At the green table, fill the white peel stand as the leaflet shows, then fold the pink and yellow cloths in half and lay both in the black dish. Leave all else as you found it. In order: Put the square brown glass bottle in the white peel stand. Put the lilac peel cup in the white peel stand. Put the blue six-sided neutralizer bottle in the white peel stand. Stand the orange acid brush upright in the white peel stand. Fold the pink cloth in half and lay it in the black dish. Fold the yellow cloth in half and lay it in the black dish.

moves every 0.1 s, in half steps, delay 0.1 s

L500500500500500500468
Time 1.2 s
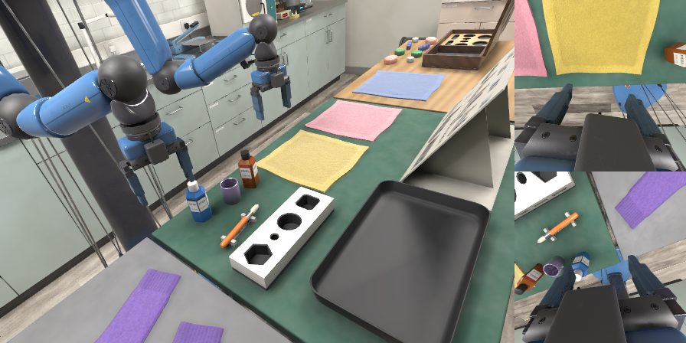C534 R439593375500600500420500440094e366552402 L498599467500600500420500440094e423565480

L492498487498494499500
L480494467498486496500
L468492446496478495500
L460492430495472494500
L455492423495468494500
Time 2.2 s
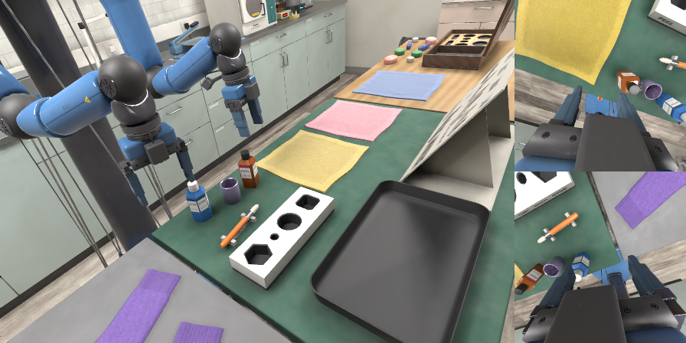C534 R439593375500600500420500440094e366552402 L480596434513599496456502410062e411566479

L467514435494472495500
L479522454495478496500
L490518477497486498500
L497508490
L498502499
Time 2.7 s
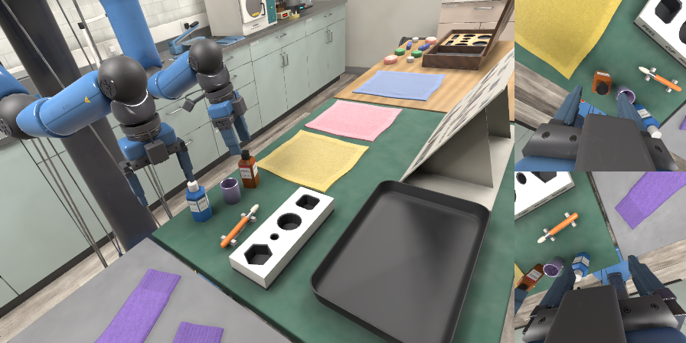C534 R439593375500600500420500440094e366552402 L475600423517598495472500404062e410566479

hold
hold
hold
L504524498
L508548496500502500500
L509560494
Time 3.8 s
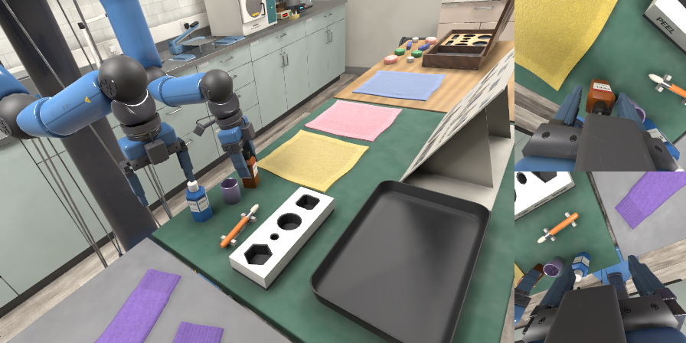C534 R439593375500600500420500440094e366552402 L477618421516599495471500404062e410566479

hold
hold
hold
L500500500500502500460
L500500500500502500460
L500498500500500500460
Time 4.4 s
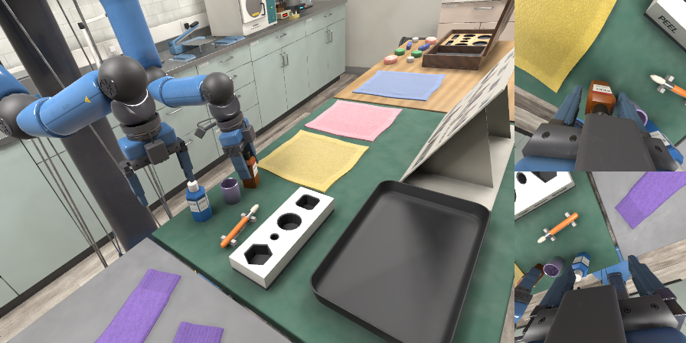C534 R439593375500600500420500440094e366552402 L477618421516599495470500404062e410566479

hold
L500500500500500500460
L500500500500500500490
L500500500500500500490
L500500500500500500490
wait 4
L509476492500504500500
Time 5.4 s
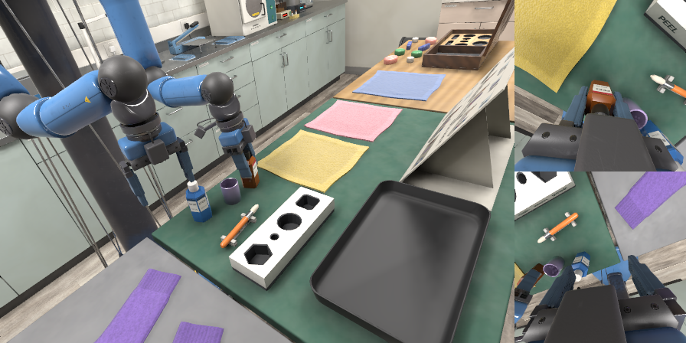C534 R439593375500600500420500440094e366552402 L477618422516599495471500404044e410566479

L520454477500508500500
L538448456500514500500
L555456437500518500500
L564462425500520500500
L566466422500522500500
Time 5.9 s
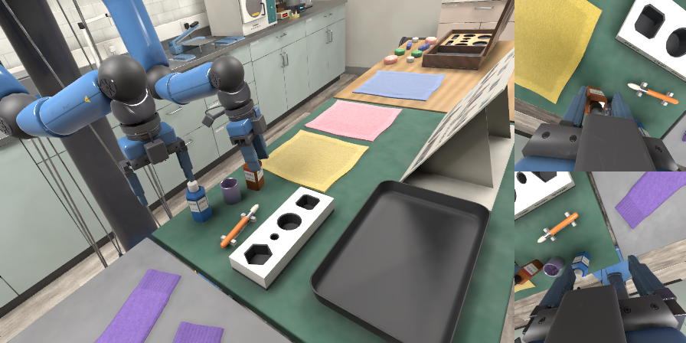C534 R439593375500600500420500440094e366552402 L489606408516599493458500409034e423563467

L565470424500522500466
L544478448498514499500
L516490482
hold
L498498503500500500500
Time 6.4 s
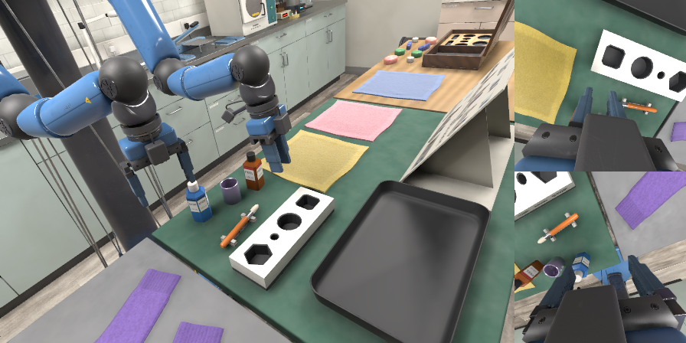C534 R439594375500600500420500440094e366552402 L499602397515598491448500414021e433558457

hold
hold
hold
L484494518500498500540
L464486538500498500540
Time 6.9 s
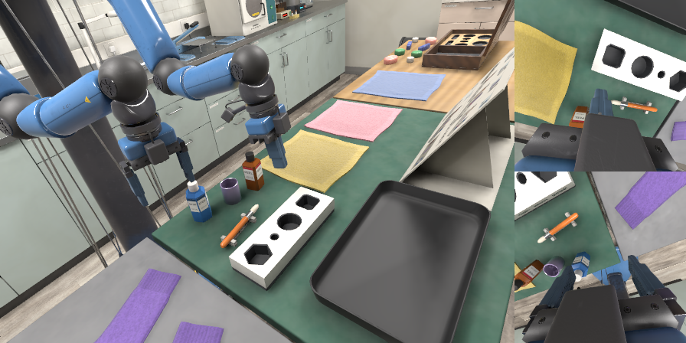C534 R439594375500600500420500440094e366552402 L498602398515599491449500414000e432559458

L447482553500498500540
L439480564500496500540
L435486569500494500540
L438494566
L455510549502498501500
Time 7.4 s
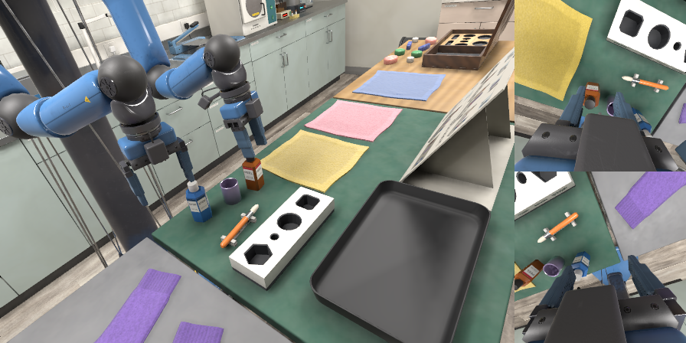C534 R439593375500600500420500440094e366552402 L481598415515598491451500413062e417565473

L474522531502498501500
L489516514
L498506503
hold
hold
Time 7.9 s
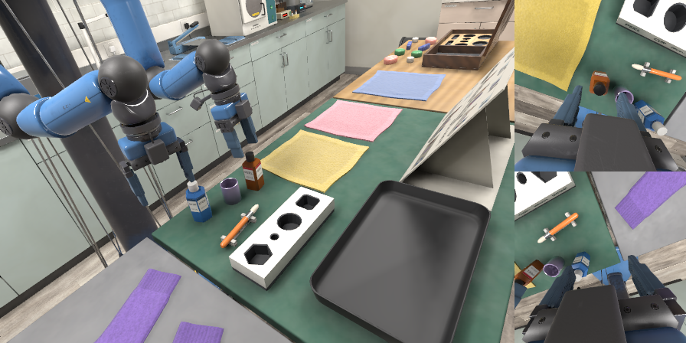C534 R439593375500600500420500440094e366552402 L478601419515599492452500412062e413566477

L503524500
L506548499
L508558499
L510560497
L508552496
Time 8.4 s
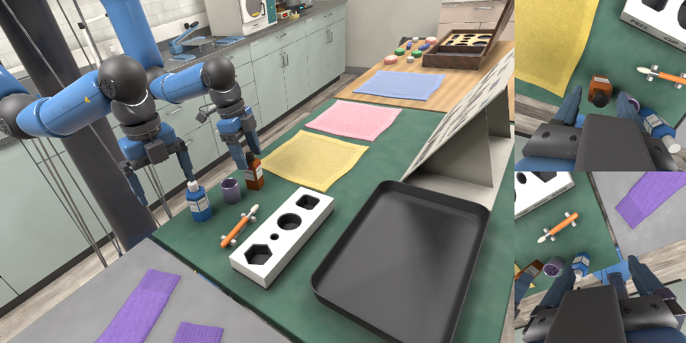C534 R439593375500600500420500440094e366552402 L480613419515599492452500412062e413566477

L505540496
L504522498
L500506500
hold
hold
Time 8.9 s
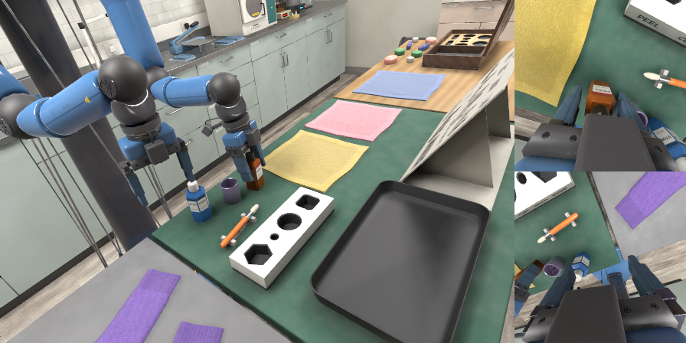C534 R439593375500600500420500440094e366552402 L480619418515599492452500412062e413566477

L500498500500500500460
L500500500500500500460
L500500500500500500460
L500500500500500500460
L500498500500500500490
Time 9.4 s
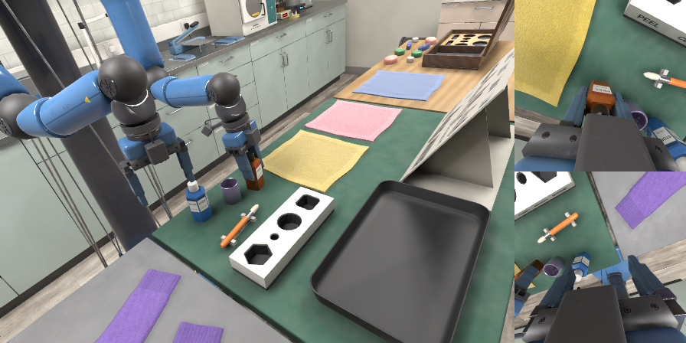C534 R439593375500600500420500440094e366552402 L481619418515599492452500412044e413566477

L500498500500500500490
L500498500500500500490
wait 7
L499498502
hold
hold
hold
L505476494500502500500
L516454482500504500500
L535448461500506500500
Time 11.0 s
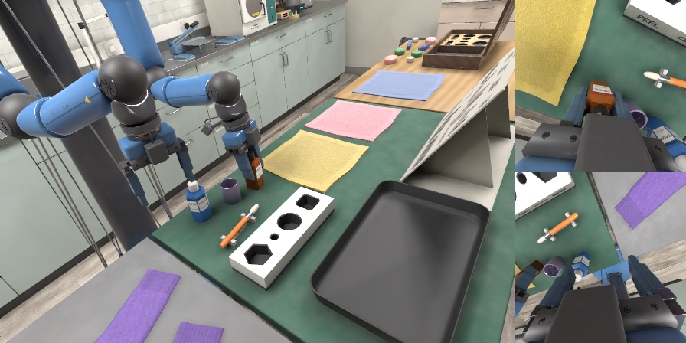C534 R439593375500600500420500440094e366552402 L481617418515599492452500412044e413566477

L551454443500508500500
L559460432500510500500
L563464430500512500500
L563468430498512499500
L562470431498510499500
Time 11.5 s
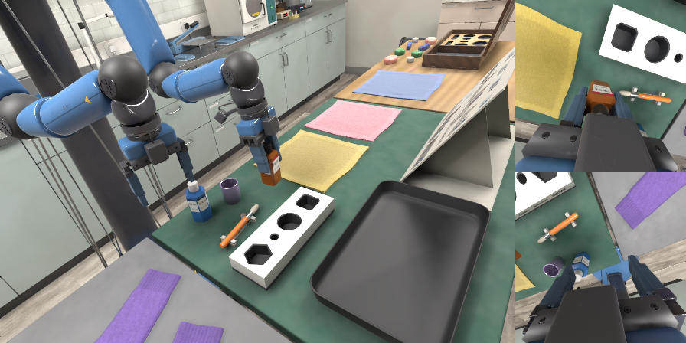C534 R439594375500600500420500440094e366552402 L496604401514599491444500417044e432559458

L562478431498510499500
L559488435500510500500
L545506451500508500500
L526520469498506499500
L511516486
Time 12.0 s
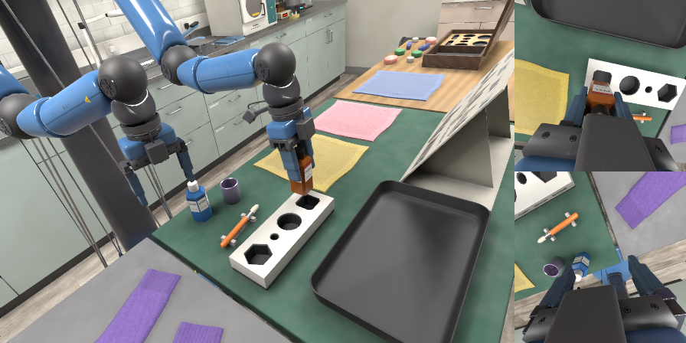C534 R439594375500600500420500440094e366552402 L511602385513599490437500422044e445549446

L501504498
hold
hold
L500508500
L500522497501500498500
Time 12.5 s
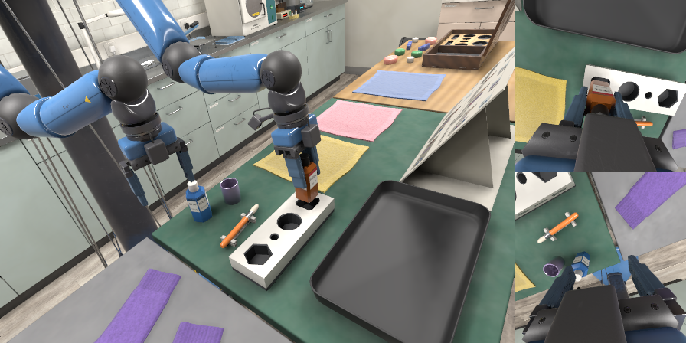C534 R439593375500600500420500440094e366552402 L512604383513598489436500423044e446548445

L500536497
L500542500
L499536502
L499524502
L499512502
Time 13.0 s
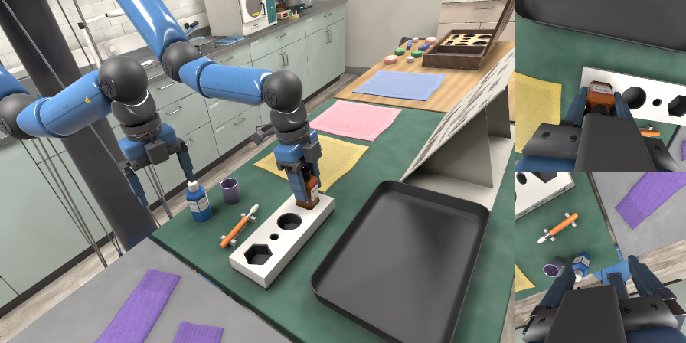C534 R439594375500600500420500440094e366552402 L512613383514598489436501423044e447547444

hold
hold
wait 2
L500500500
hold
hold
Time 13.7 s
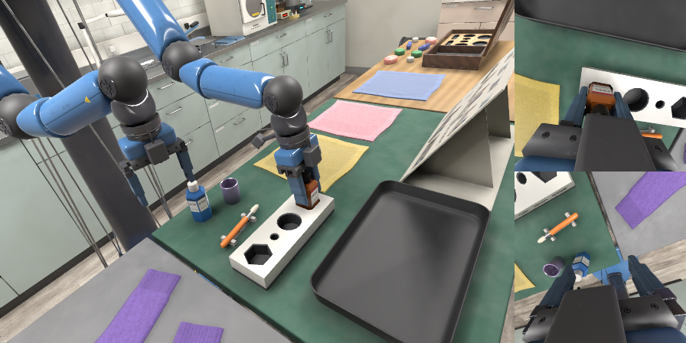C534 R439593375500600500420500440094e366552402 L512615383514598489436500423044e447547444

L500502500500500500518
hold
hold
hold
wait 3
L499498502
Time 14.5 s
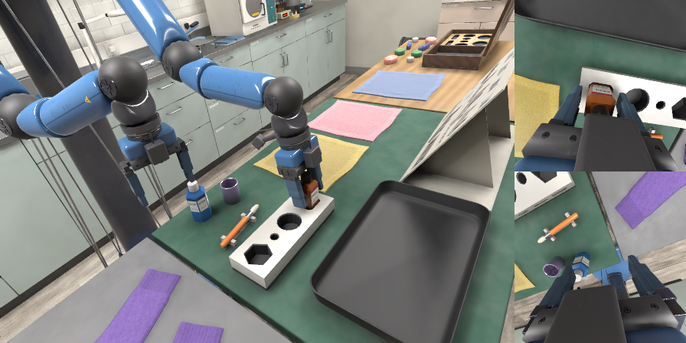C534 R439594375500600500420500440094e366552402 L512616383514598489436500423062e447547444

hold
hold
hold
R490502493 L496476502500500500503
R482506484 L491454506
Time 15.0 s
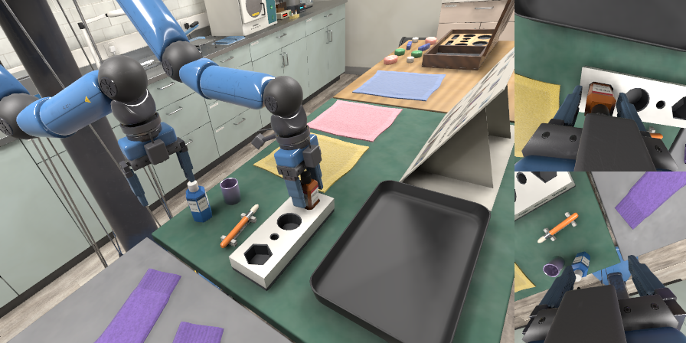C534 R439594375500600500420500440094e366552402 L512615383514598489436500423062e447547444

R471510476 L478448513500502500500
R466512472 L460456523500506500500
R464512471 L438474533500508500500
R469510472 L419494541502510501500
R474510478 L412504547502512501500
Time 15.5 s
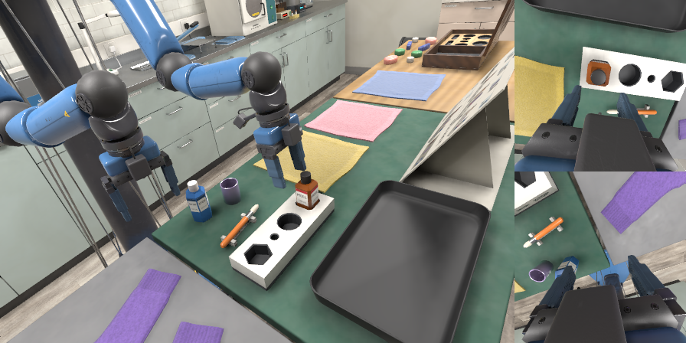C534 R431597368500600500420500440094e361555400 L501604389513598488433500426065e439554451

R481508486 L411508545500514500500
R492502491 L411510545500512500500
L412512547502512501500
L413512545500512503500
L417512543499512502500
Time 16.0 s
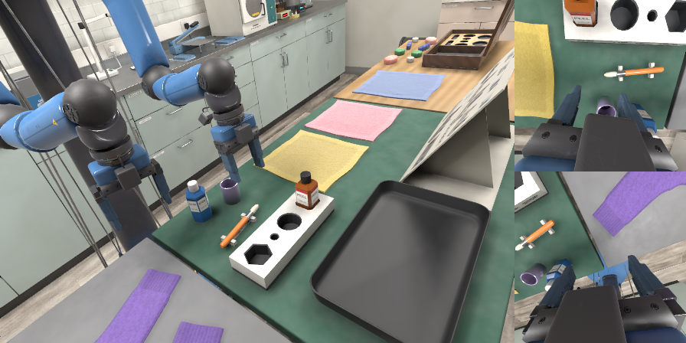C534 R428598365500600500420500440094e358556400 L477607402512598487424501435065e420564467

L432510534500510500500
L452508524502506501500
L475504514
R500500500
hold
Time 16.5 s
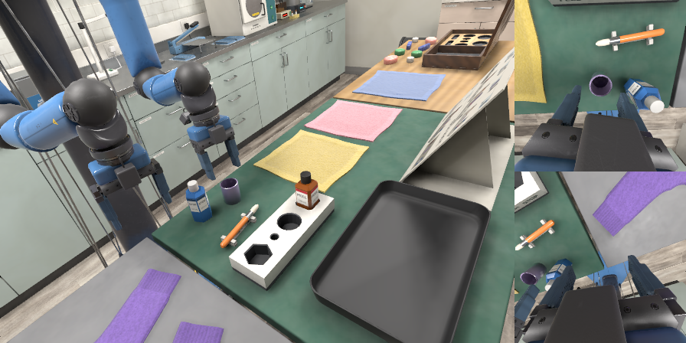C534 R428598365500600500420500440094e358556400 L463608409511599487420500440065e409566479

L501500498
hold
hold
hold
hold
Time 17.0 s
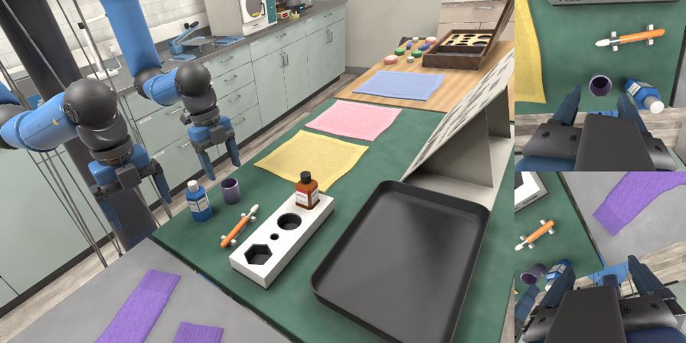C534 R428598365500600500420500440094e358556400 L463609409510599487420500440065e409566479

hold
L502528497498502499500
R499498502 L505554494
L505558494
L506546492
L504526495
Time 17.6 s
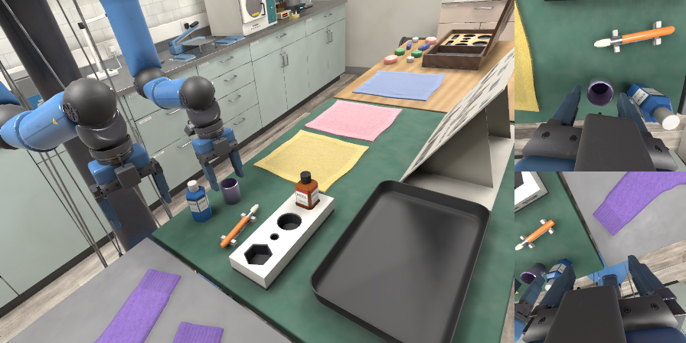C534 R427598365500600500420500440094e358556400 L464619407511598486420500440065e410566479

hold
L499500502
hold
R500500500 L500500500500500500478
hold
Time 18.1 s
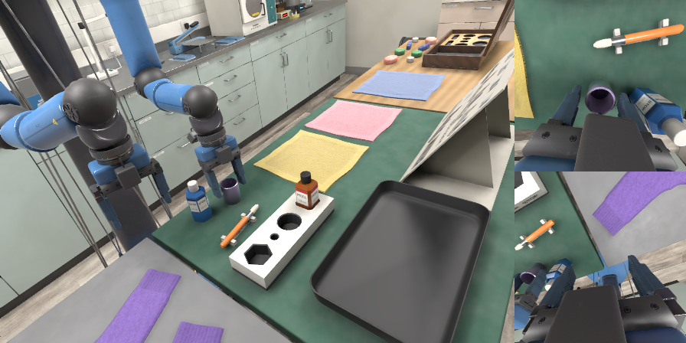C534 R427598365500600500420500440094e358556400 L464621407511598486420500440065e409566479

hold
hold
hold
hold
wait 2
L507476490
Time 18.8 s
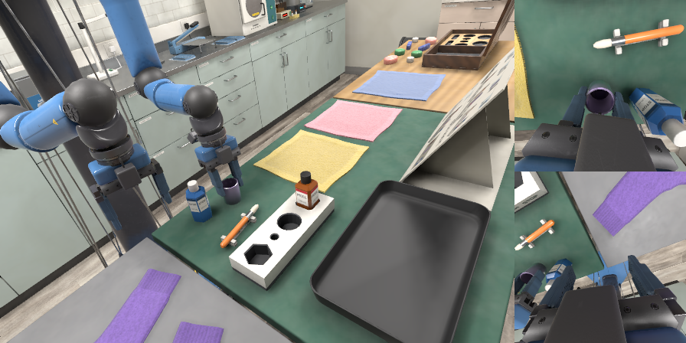C534 R428598365500600500420500440094e358556400 L465621407511598486420500440045e410566479

L518454479
L539450459
L557456441500502500500
L566460429
L568466426
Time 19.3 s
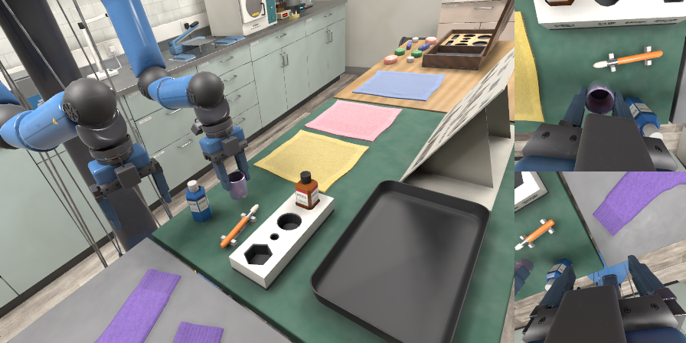C534 R427598365500600500420500440094e358556400 L474610396511598486419500441045e421563464

L570470427500502500500
L569472429
L567478428500502500500
L565488431
L550506447
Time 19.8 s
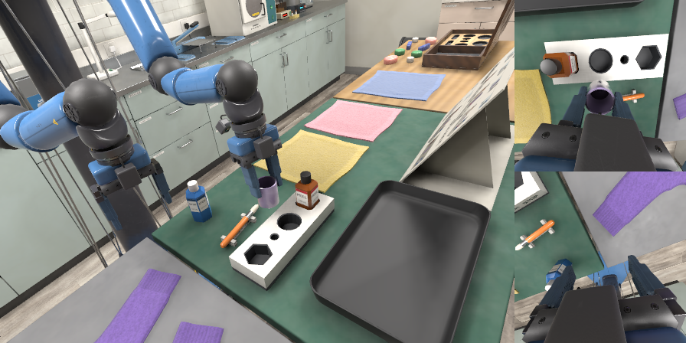C534 R428598365500600500420500440094e358556400 L492604378510599486418500442045e435554447

L532522467
L514518485
hold
hold
L499498502
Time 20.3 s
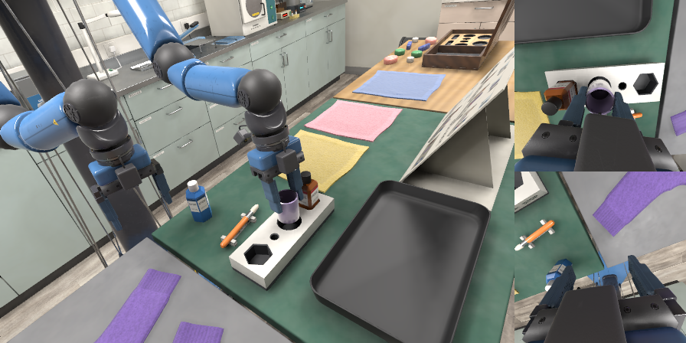C534 R428598365500600500420500440094e358556400 L500607369510599486418500442045e443546439

hold
L501506498
L501516498500502500500
L501528498
L500542500
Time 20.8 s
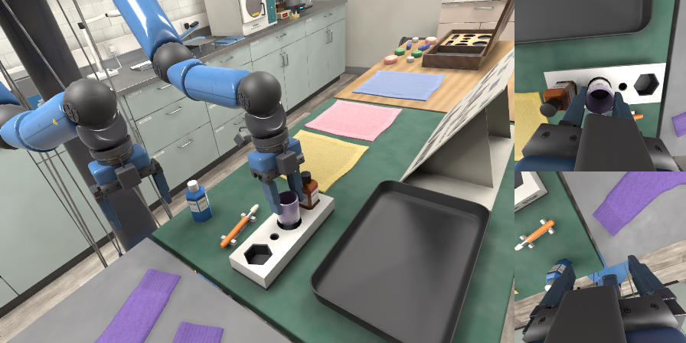C534 R428598365500600500420500440094e358556400 L500609369510598486418500443045e443546439

L500542500
L499532502
L499518502
L499508502
hold
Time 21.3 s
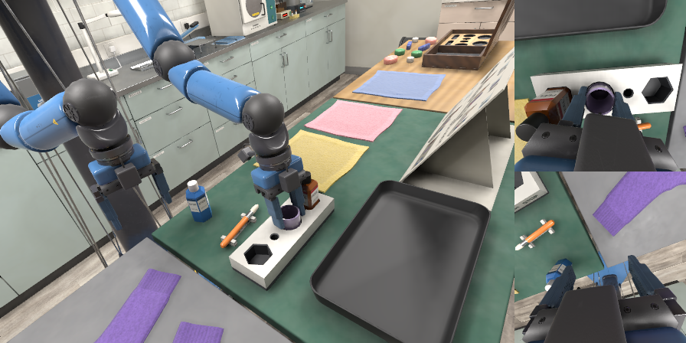C534 R428598365500600500420500440094e358556400 L500618369510598486418500443046e444545438

hold
hold
L500502500500500500514
hold
hold
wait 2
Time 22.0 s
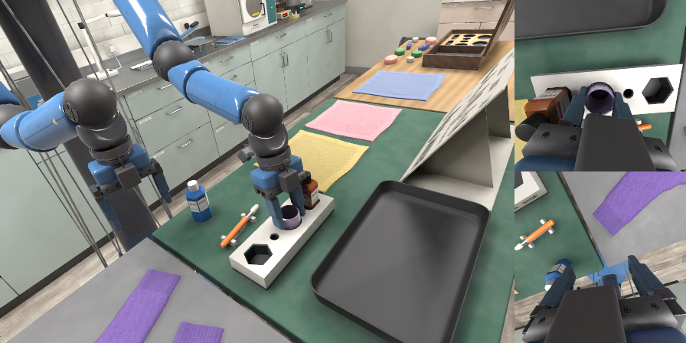C534 R427598365500600500420500440094e358556400 L500618369511598486418500443046e444545438

L500500500
hold
hold
R493502490 L496474505
R488508476 L489448512500502500503
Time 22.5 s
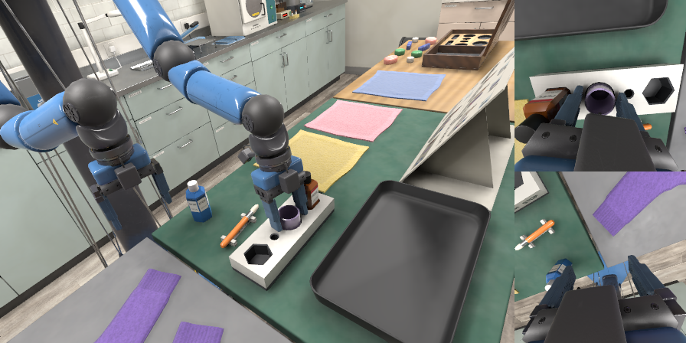C534 R427598365500600500420500440094e358556400 L500618369510598486418500443059e444545438

R482512464 L462444524500508500500
R477512458 L432452537500514500500
R475512456 L415460543500518500500
R477514460 L408466546502520501500
R484510468 L407472547502518501500
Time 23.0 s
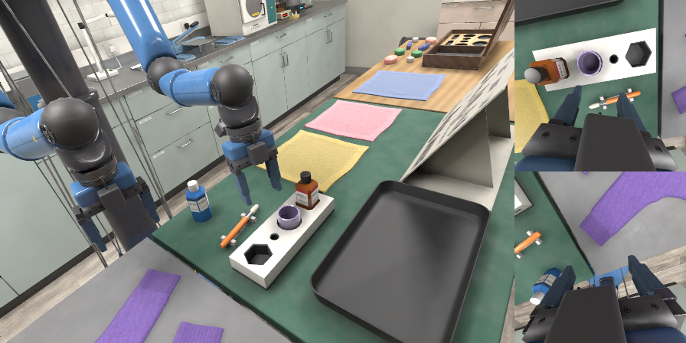C534 R422602354500600500420500440094e356556396 L485604378509598484412500452062e433555449

R490506477 L407474547502518501500
R494504488 L405478549502520501500
L404480548500520503500
L402486547500518503500
R500498500 L406494545500518500500
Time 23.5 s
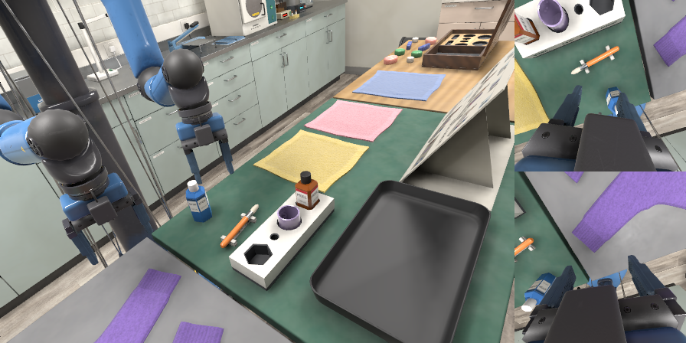C534 R420603350500600500420500440094e355556394 L459598391506598483405500469062e418564464

L429510531500516500500
L452524517502512501500
L477518508
L493508502
hold
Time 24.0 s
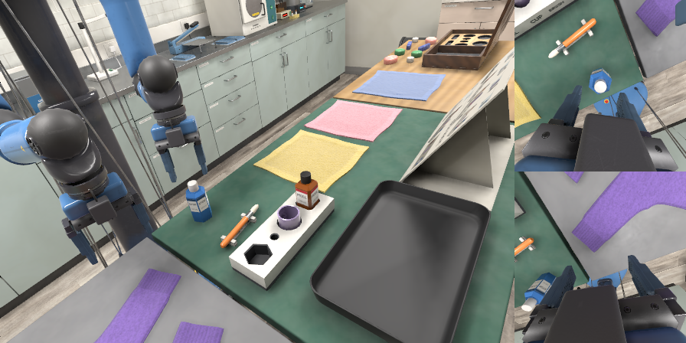C534 R420603350500600500420500440094e355556394 L445601397504598483402501479062e410566476

hold
L502522494
L503546490
L502558487
L504558488
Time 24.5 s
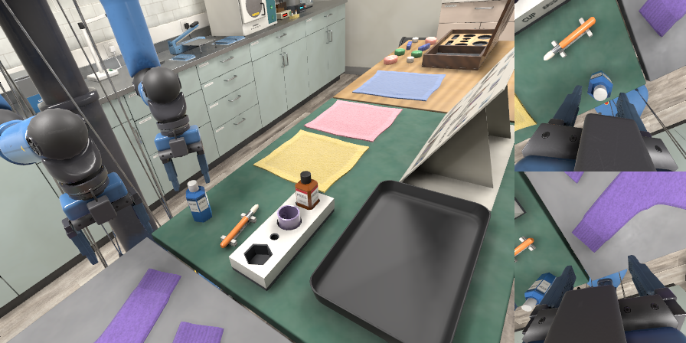C534 R420603350500600500420500440094e355556394 L445608395504599483402500479062e410566476

L503552490
L500540493
L500522497
L500506500
hold
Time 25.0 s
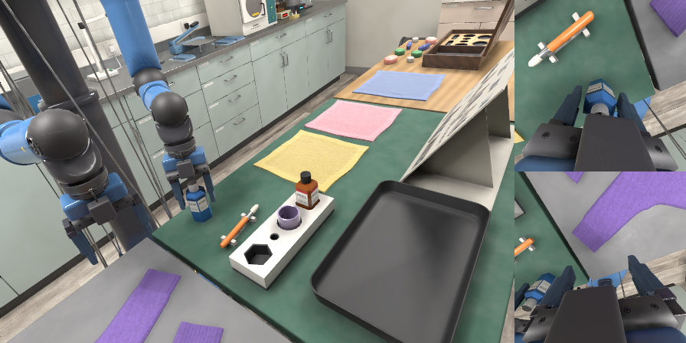C534 R420603350500600500420500440094e355556394 L446618393504599483402500479062e410566475

hold
L500498500500500500460
L500500500500500500460
L500500500500500500460
hold
L500498500500500500460
L500498500500500500490
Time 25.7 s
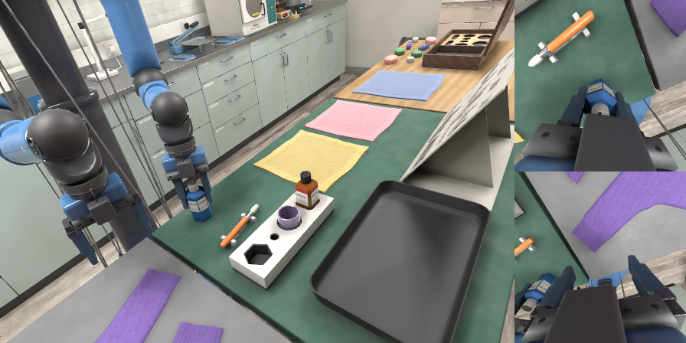C534 R420603350500600500420500440094e355556394 L446618393504599483402500479048e410566475

L500498500500500500490
L500498500500500500490
L500498500500500500490
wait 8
L505476494
L513456482
L533452460500496500500
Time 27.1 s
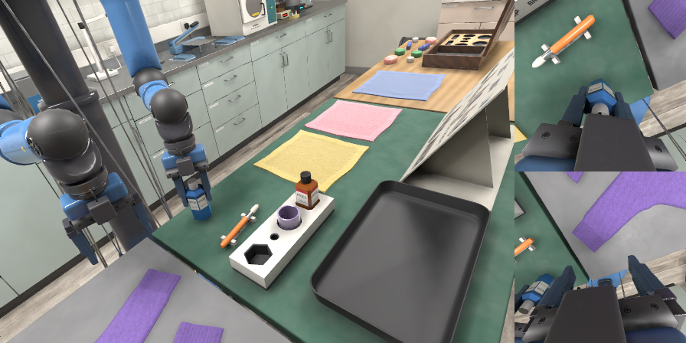C534 R420603350500600500420500440094e355556394 L447615392504598483402500479047e410566474

L550458440500494500500
L557462431500494500500
L559468429500494500500
L559470429498494499500
L559470429498494499500
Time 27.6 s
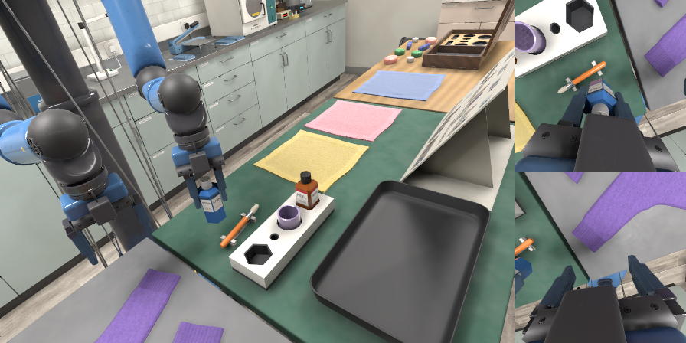C534 R420603349500600500420500440094e355556394 L463604373505599484404500473047e423559452

L559474429500494500500
L559478429500494500500
L559484429498494499500
L556492432498494499500
L544508448498494499500
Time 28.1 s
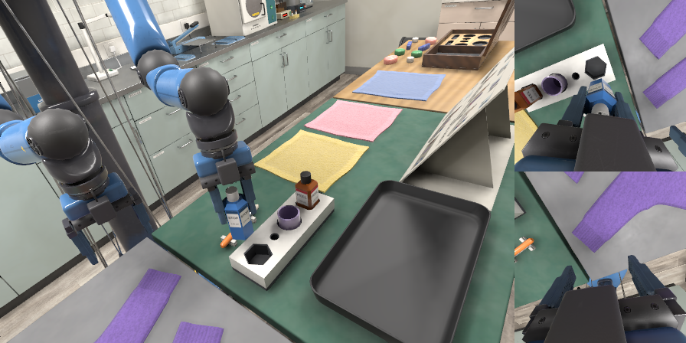C534 R420603350500600500420500440094e355556394 L478600355505599484405500468047e433548435

L527520468
L510516487
hold
hold
L499498502
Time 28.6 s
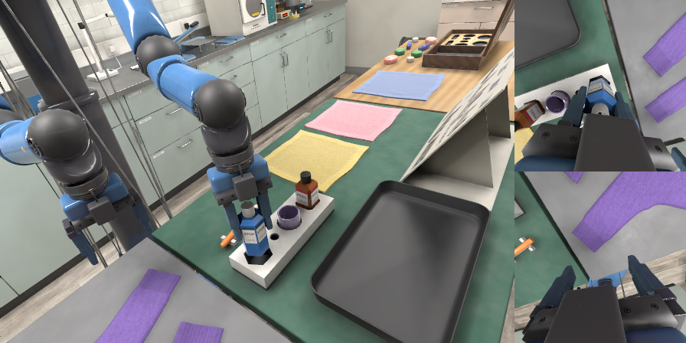C534 R420603350500600500420500440094e355556394 L483603349506598484406500466047e439540427

L500500500
L500512500500498500500
L499526502
L499538502
L499544502
